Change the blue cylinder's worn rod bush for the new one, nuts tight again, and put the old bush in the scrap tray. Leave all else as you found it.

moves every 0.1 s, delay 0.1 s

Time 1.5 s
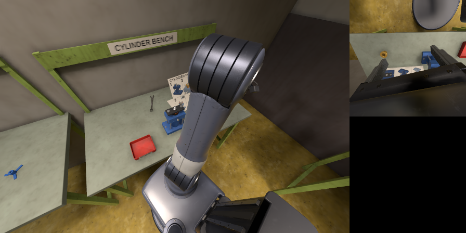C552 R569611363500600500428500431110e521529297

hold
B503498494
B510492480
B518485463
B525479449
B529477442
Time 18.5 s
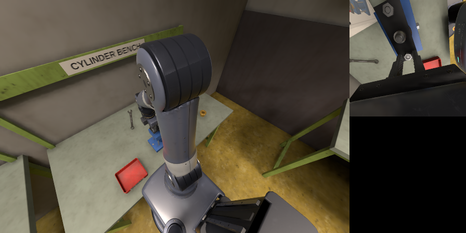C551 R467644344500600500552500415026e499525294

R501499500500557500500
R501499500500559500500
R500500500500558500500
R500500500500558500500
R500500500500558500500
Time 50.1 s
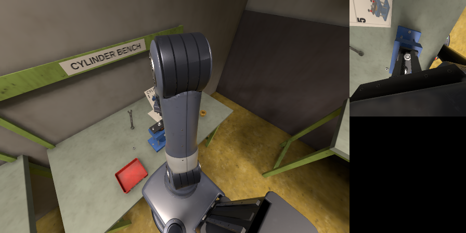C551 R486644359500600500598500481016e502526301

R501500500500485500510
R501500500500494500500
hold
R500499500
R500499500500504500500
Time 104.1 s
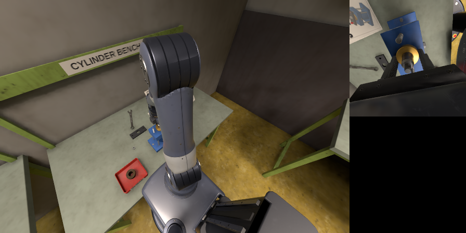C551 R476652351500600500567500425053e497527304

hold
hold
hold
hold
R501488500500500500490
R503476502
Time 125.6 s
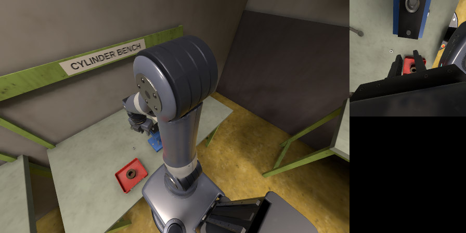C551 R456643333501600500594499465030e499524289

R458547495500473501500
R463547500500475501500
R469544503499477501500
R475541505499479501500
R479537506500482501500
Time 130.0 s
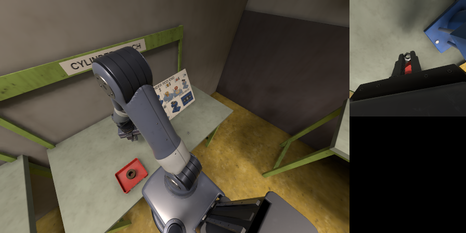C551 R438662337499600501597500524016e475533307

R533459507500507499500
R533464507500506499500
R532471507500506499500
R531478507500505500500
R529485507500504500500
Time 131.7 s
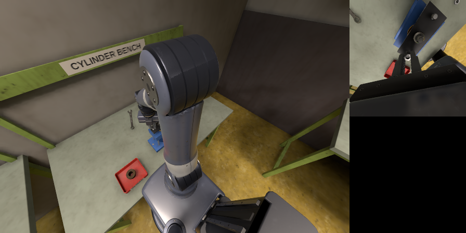C551 R468641343500600500600500505016e501524291

hold
R500500500
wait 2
R500501500
R500502501
R500503501
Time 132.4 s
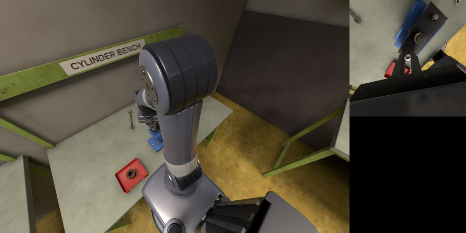C551 R467641343500600500600500505016e500524291

R501503500
R501503499
R500503500
R500502500
R500502500
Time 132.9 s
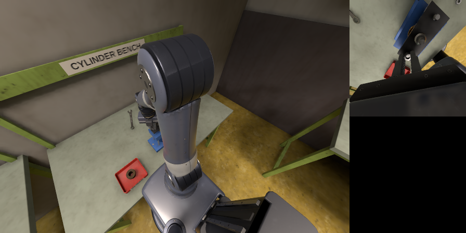C551 R467643343500600500600500505016e499525293

R500501500500501500500
hold
R500501500500500500500
hold
R500501500500504500500
R500501500500524500500
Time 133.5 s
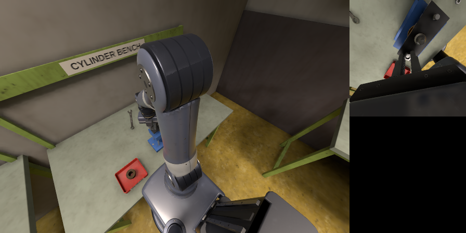C551 R468643343500600500600500503016e499525293

R500501500500545500500
R500501500500555500500
R500501500500557500500
R500501500500558500500
R500501500500557500500
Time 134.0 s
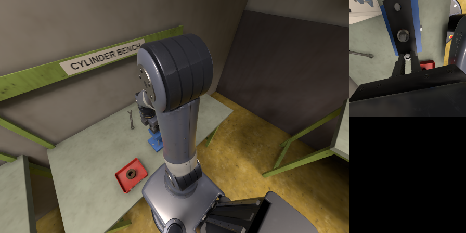C551 R468643343500600500567500426016e499525293

R500501500500557500500
R500501500500557500500
R500501500500557500500
R500501500500558500500
R500501500500558500500
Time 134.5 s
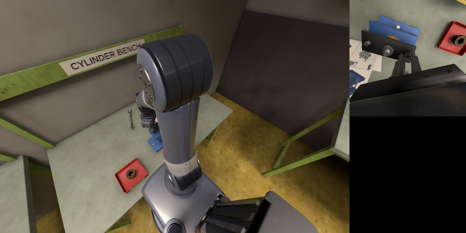C551 R468643343500600500468500405016e499525293

R500501500500558500500
R500501499500558500500
R500501499500557500500
R500501499500558500500
R500501499500558500500
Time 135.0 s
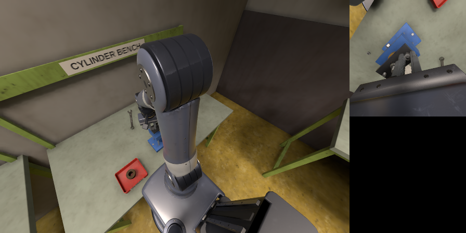C551 R468643343500600500401500483016e499525293

R500501499500558500500
R500501499500558500500
R500501499500557500500
R500501500500558500500
R500501500500557500500
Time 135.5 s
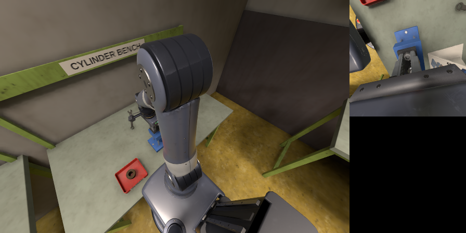C551 R468644343500600500438500578016e499525293

R499501500500558500500
R499501500500557500500
R499501500500557500500
R500501500500552500500
R500501500501544500500
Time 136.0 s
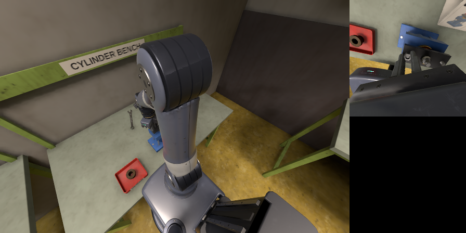C551 R467644343500600500529500596016e499525293

R500501500501530500500
R500501500500516500510
R500501500500507500500
hold
R500500500
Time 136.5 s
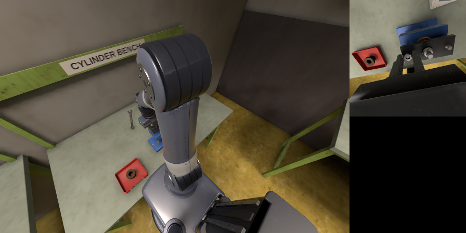C551 R468644343500600500570500572025e499525293

R500499500500496500500
R500499500500476500500
R500499500500454500500
R501499500500444500500
R501499500500442500500
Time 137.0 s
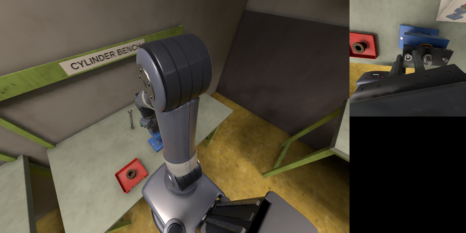C551 R467644343500600500531500595026e499525293

R501499500500442500500
R500499500500442500500
R500499500500442500500
R501500500500442500500
R501500500499442500500
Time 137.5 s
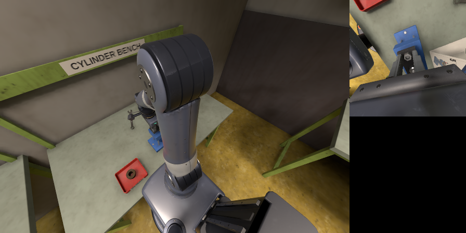C551 R467643343500600501430500572026e499525293

R500500500499442500500
R500500500500442500500
R501500500500442500500
R501499500500442500500
R500499500500442500500
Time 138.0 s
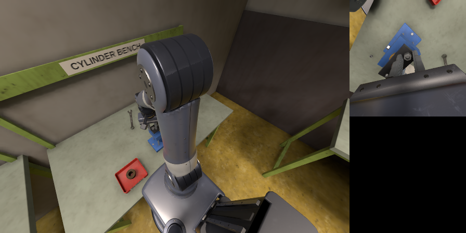C551 R468643343500600500404500471026e499525293

R500500500500442500500
R500500500500442500500
R501500500500442500500
R501500500500443500500
R500500500500442500500
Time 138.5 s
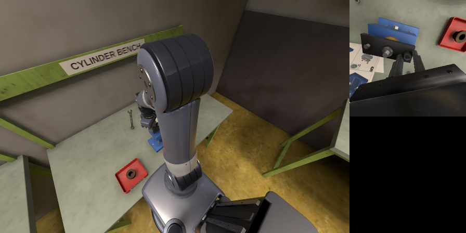C551 R468643343500600500481500402026e499525293

R500500500500442500500
R500500500500442500500
R501499500500442500500
R501499500500442500500
R500500500500446500474
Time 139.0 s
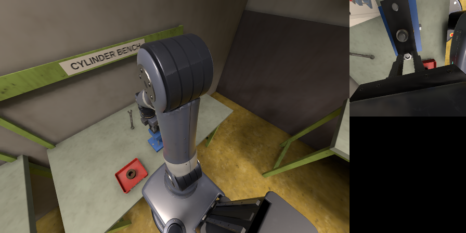C551 R468643343500600500579500438026e499525293

R500500500500466500500
R501500500500488500500
R500500501
hold
hold
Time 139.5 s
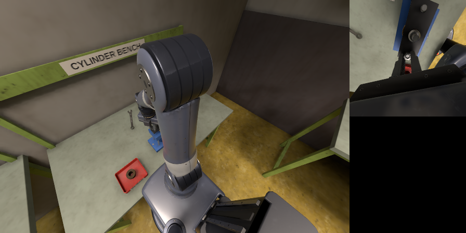C551 R468643343500600500597500475016e499525293

R500500501501525500500
R500500501501550500500
R500500501500558500500
R500500501500558500500
R501500500501559500500
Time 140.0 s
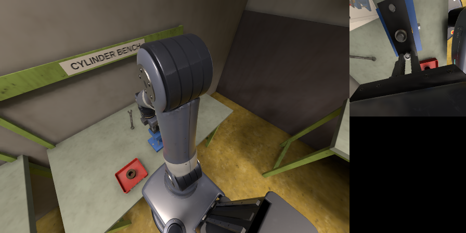C551 R467643343500600500559500419016e499525293

R501500500501558500500
R501500500500558500500
R501500500500559500500
R501500500500558500500
R501500500500559500500
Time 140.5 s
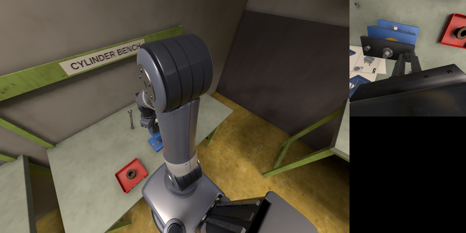C551 R467643343500600500454500411016e499525293

R501500499500558500500
R501500499500558500500
R500500499500558500500
R500500499500558500500
R500500499500559501500
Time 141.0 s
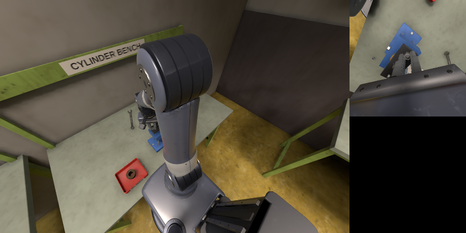C551 R468644343500600500400500500016e499525293

R500500499500559501500
R500500499500559500500
R499500499500558500500
R499500499500559501500
R499500499500559501500
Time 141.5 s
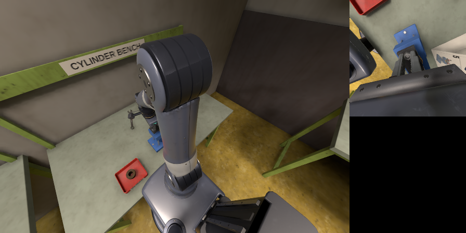C551 R468644343500600500454500589016e499525293

R499500500500558500500
R499500500501557500500
R499500500501552500500
R499500500500544500500
R499500500500529500500
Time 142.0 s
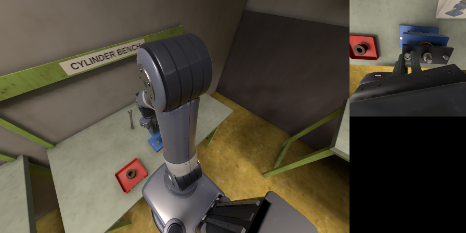C551 R468644343500600500553500585016e499525293

R499500500501515500510
R499500500501507500500
hold
hold
R501499501500495500500
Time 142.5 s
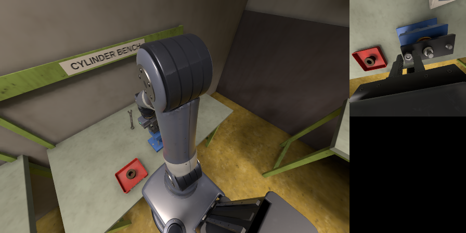C551 R467644343500600500570499571026e499525293

R501499501500475500500
R500500500500454500500
R500500500499444500500
R500500500499443500500
R501500500500442500500
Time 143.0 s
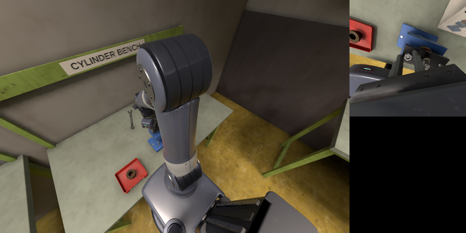C551 R467644343500600500510500600026e499525293

R501500500500442500500
R500499500500442500500
R500499500500442500500
R501500500500442500500
R501500500499442500500
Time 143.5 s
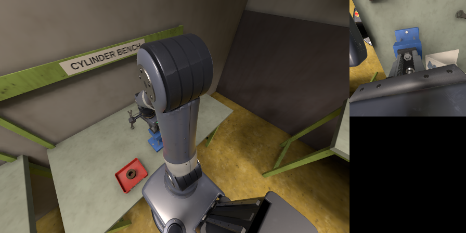C551 R467644343500600501416500554026e499525293

R500500500499442500500
R500500500500442500500
R500500500500442500500
R500499500500443500500
R500500500500443500500
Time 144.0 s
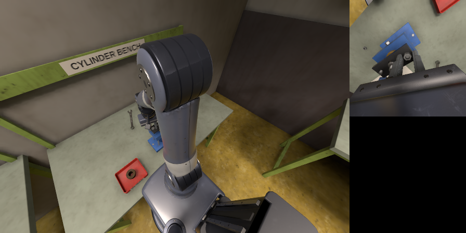C551 R467644343500600500413500451026e499525293

R501500500500442500500
R501500500500442500500
R501499500500442500500
R500500500500443500500
R500500500500442500500
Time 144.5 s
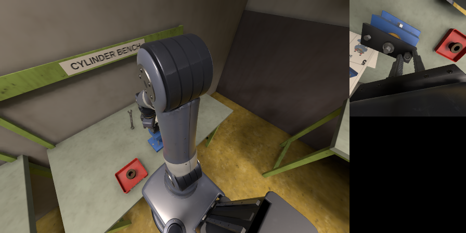C551 R468644343500600500503500400026e499525293

R500500500500442500500
R501499500500441500500
R501500500500442500500
R500500500500446500474
R500500500500467500500
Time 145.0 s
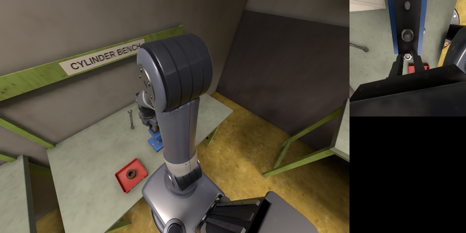C551 R468644343500600500590500456026e499525293

R500499500500488500500
hold
hold
hold
R500499501501525500500
R500500501501549500500
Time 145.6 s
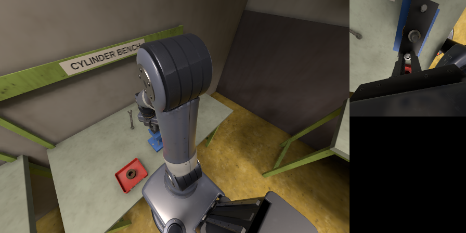C551 R467644343500600500597500475016e499525293

R500500500500558500500
R500500500500558500500
R500500500501559500500
R501500500501559500500
R501500500500558500500
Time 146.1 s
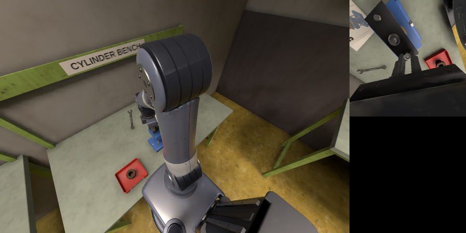C551 R467644343500600500529500404016e499525293

R501500500500558500500
R501500500500558500500
R501500500500559500500
R500500499500558500500
R500500499500559500500
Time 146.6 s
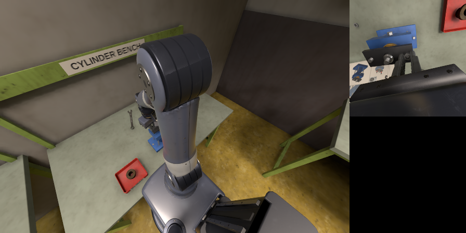C551 R468644343500600500428500430016e499525293

R500500499500558500500
R500500499500558500500
R500500499500559500500
R500500499500558500500
R500500499500559500500
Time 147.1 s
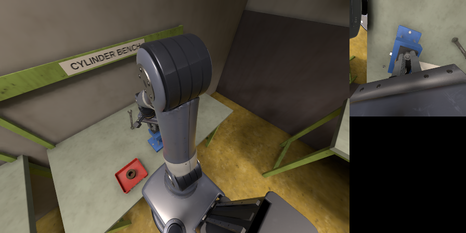C551 R468644343500600500405500532016e499525293

R500500499500558500500
R499500499500559500500
R499500499501559500500
R499500500501559500500
R499500500500558501500
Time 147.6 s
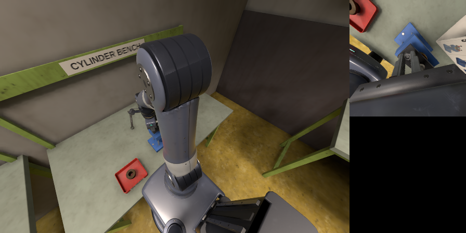C551 R468644343500600500486500599016e499525293

R499499500500552501500
R499499500500542500500
R499499500500528500500
R499499500501516500510
R499499500501507500500
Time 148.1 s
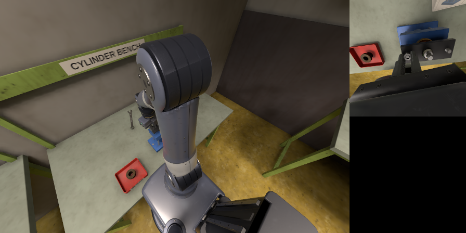C551 R468644343500600500566500575016e499525294

hold
hold
R501500501500495500500
R501500500500475500500
R501500500500454500500
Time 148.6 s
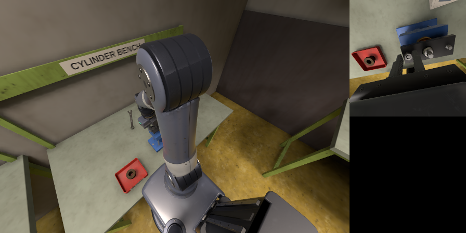C551 R467644343500600500568499573026e499525293

R500500500499444500500
R500500500499443500500
R500500500500442500500
R501500500500443500500
R501499500500442500500
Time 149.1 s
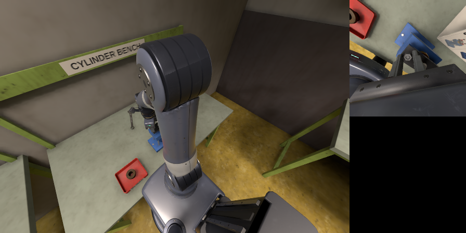C551 R467644343500600500477500597026e499525293

R500499500500442500500
R500500500500442500500
R501500500499442500500
R501500500499441500500
R500500500500441500500
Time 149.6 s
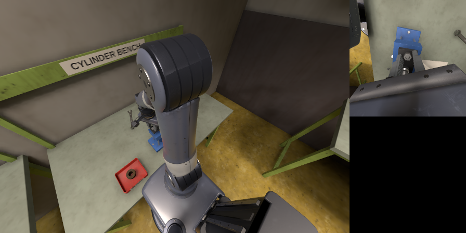C551 R468644343500600500403500525026e499525293

R500500500500443500500
R500500500500443500500
R501500500500442500500
R501499500500441500500
R500499500500442500500
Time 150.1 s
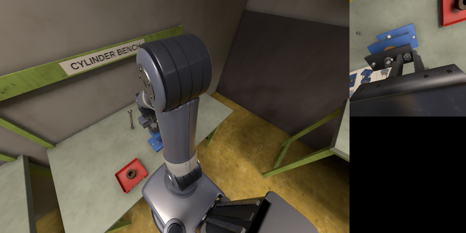C551 R468644343500600500434500425026e499525293

R500500500500442500500
R500500500500442500500
R501500500500442500500
R501500500500442500500
R500500500500442500500
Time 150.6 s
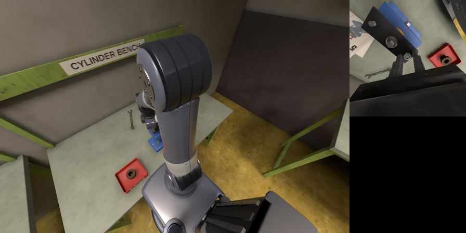C551 R467644343500600500536500407026e499525293

R500499500500442500500
R500499500500447500474
R501500500500466500500
hold
R500500501
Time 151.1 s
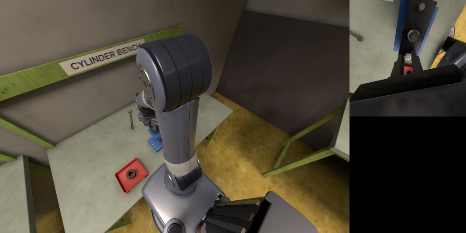C551 R468644343500600500597500474017e499525293

hold
hold
R500500501501524500500
R500500501501549500500
R500500501500558500500
R500500500500558500500
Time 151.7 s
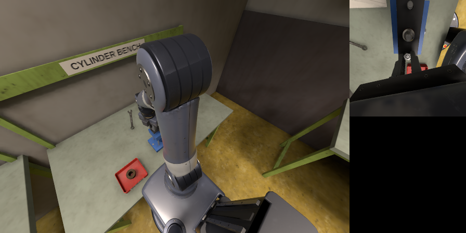C551 R467644343500600500582500443016e499525294

R500500500500559500500
R501500500500558500500
R501500500500558500500
R501500500500558500500
R501500500500559500500
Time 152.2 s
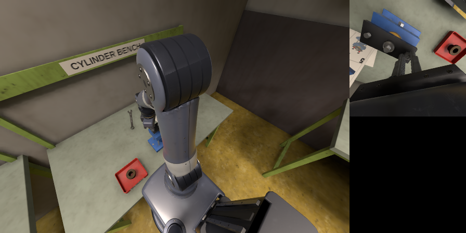C551 R467644343500600500486500401016e499525294

R501500500500558500500
R501500499500558500500
R500500499500559500500
R500500499500559500500
R500500499500558500500
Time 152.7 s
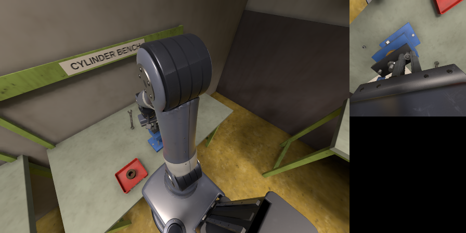C551 R468644343500600500405500468016e499525293

R500500499500558500500
R500500499500558500500
R500500499500559500500
R500500499500558500500
R499500499500558500500
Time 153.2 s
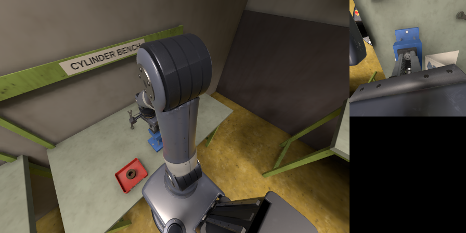C551 R468644343500600500428500570016e499525293

R499500499500558500500
R499500500500559500500
R499500500500557500500
R499500500500552500500
R499500500500544500500
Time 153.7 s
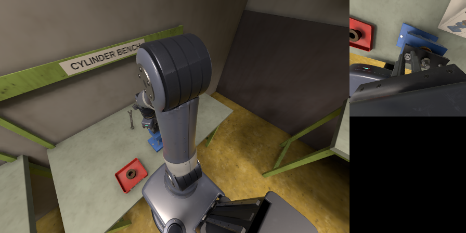C551 R468644343500600500519500598016e499525294

R499500500500529500500
R499500500500515500510
R499500500501506501500
hold
R500500500500500500500
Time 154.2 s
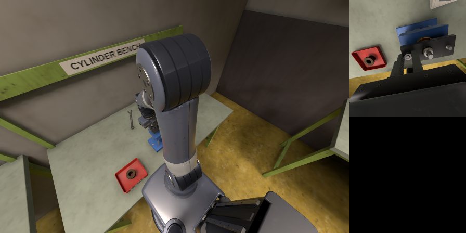C551 R467644343500600500570500572026e499525294

R501500500499496500500
R501499500500477500500
R501499500500456500500
R500500500500446500500
R500500501500445500500
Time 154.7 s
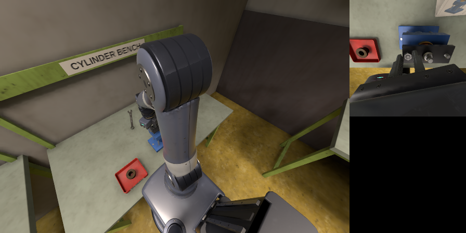C551 R468644343500600500542500591026e499525293

R500500500500444500500
R500500500500444500500
R501500500500445500500
R501499500500445500500
R500499500500444500500
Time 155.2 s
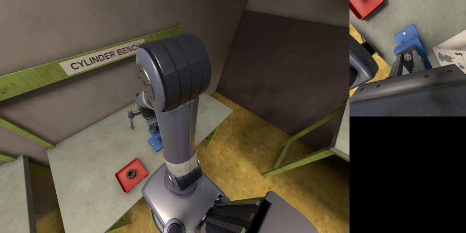C551 R467644343500600500443500582026e499525294

R500500500500444500500
R501500500500444500500
R501500500500445500500
R500500500500445500500
R500500500500445500500
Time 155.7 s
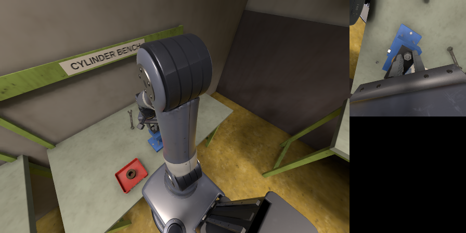C551 R468644343500600500400500491026e499525293

R500500500500445500500
R501500500500444499500
R501499500500444499500
R500499500500445500500
R500500500500445500500
